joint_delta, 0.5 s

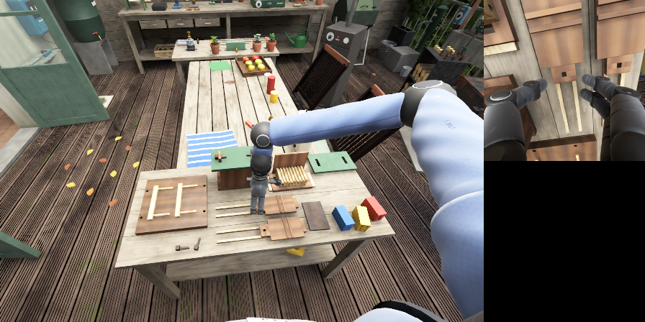R joints 81 35 -109 111 -70 -14 -3, 625 -136 60, -2 1 -100, -98 22 2, 62, tips 0 -43 177, 15 41 178, -15 41 178. Torso joints 829. Base. Camera 136 -15 864, 67 -7 -73, -11 -99 0

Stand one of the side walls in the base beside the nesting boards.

R476496494478519482480501t500500500i500500500m500500500 B500500500
